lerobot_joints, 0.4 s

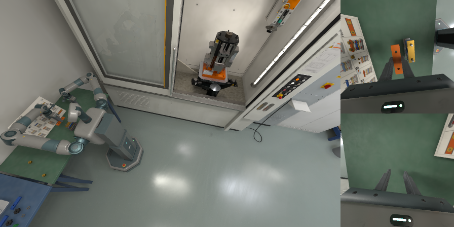R joints 101 53 -106 107 -86 82 -36, 581 -318 78, 0 0 -100, 100 -1 0, 46. L joints 113 9 -108 96 -68 74 -11, 564 -40 156, 0 0 -100, -100 1 0, 27. Torso joints 686. Base. Camera -731 395 1460, 5 -52 -85, -98 -18 5
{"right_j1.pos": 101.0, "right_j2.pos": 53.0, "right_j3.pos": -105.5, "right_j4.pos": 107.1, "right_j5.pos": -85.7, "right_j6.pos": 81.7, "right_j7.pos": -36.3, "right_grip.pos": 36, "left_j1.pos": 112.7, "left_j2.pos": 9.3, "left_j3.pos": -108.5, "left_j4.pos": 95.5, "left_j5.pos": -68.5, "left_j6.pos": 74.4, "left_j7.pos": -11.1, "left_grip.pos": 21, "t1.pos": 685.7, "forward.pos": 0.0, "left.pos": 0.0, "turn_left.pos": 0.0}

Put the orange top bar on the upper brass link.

{"right_j1.pos": 101.0, "right_j2.pos": 53.0, "right_j3.pos": -105.5, "right_j4.pos": 107.1, "right_j5.pos": -85.7, "right_j6.pos": 81.7, "right_j7.pos": -36.3, "right_grip.pos": 36, "left_j1.pos": 114.8, "left_j2.pos": 9.0, "left_j3.pos": -108.8, "left_j4.pos": 103.4, "left_j5.pos": -68.5, "left_j6.pos": 71.4, "left_j7.pos": -3.4, "left_grip.pos": 11, "t1.pos": 685.5, "forward.pos": 0.0, "left.pos": 0.0, "turn_left.pos": 0.0}
